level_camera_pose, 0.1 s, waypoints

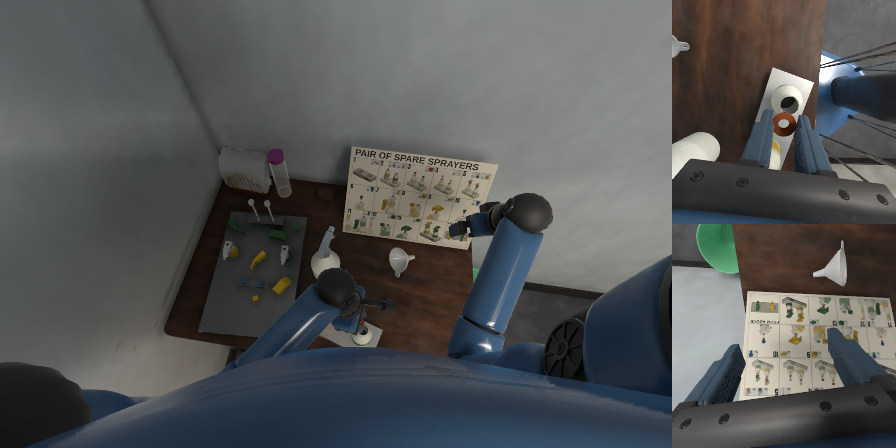R 341 712 367, -1 94 34, -100 2 -9, 94. L 54 802 163, 24 97 -8, -28 0 -96, 26. Base. Camera 990, 0 88 47, 100 0 0
R585678342499594534400502491094 L513700291524597492472500404026 B500500500

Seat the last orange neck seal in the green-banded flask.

R585678342498594534400501492094 L516703288526597495484500401020
